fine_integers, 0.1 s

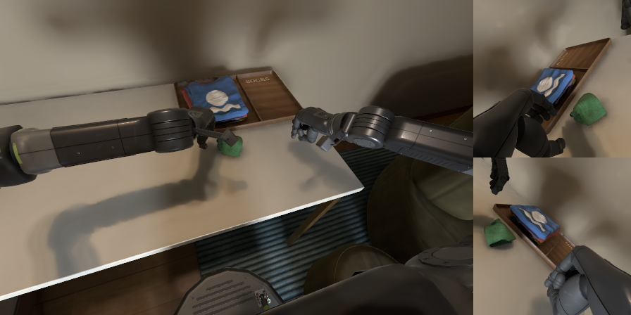R 458 -308 878, 26 7 -96, 93 25 27, 0, tips 21 44 81, 18 48 125, 6 44 74, -10 40 66, -22 39 60. L 501 -43 897, 20 -10 -98, -87 44 -22, 39, tips 15 -20 125, 21 -74 125, 4 -74 125, -13 -74 122, -28 -76 109. Base. Head -17 49. Camera 109 14 1325, 56 -22 -80, -30 -95 5
45782,-30760,87822,18008,23449,3238,0,2118,4444,8056,1763,4795,12463,579,4353,7424,-977,3985,6639,-2216,3855,5985,50117,-4271,89710,-15714,25696,-2852,3948,1473,-1964,12453,2121,-7414,12546,366,-7409,12545,-1290,-7449,12156,-2754,-7641,10946,0,0,0,-3015,8505

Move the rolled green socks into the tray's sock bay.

45811,-30794,87805,18033,23425,3245,0,2141,4507,8144,1723,4850,12444,577,4345,7423,-975,3986,6630,-2265,3909,5992,48964,-1128,90548,-15742,25789,-2636,4076,1477,-1892,12454,2120,-7485,12545,369,-7423,12541,-1287,-7466,12155,-2753,-7688,10945,20,1,0,-3009,8504
